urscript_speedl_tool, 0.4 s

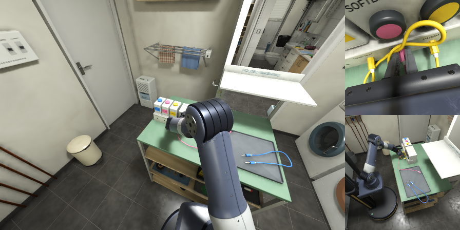R 59 619 559, 26 75 61, 92 0 -40, 15. Base. Camera 671, 0 67 74, 100 0 0

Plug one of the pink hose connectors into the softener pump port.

speedl(in_tool([0.001, 0.000, -0.012, 0.01, 0.00, -0.01]), a=5)
rq_move(187)
set_base([0.000, 0.000, 0.000])
